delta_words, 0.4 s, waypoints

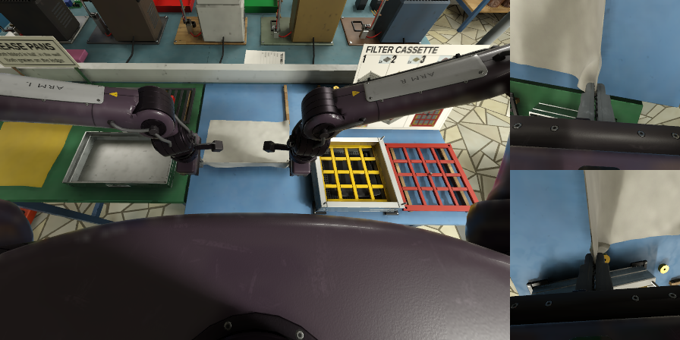R 122 556 280, 0 98 21, 1 -21 98, 2. L -181 555 281, 0 98 21, -1 21 -98, 2. Base. Camera 667, 0 91 42, 100 0 0

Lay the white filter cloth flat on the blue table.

R down 58 near 61 tipnear 3 close 2 L down 59 near 59 tipnear 3 close 2 B500500500
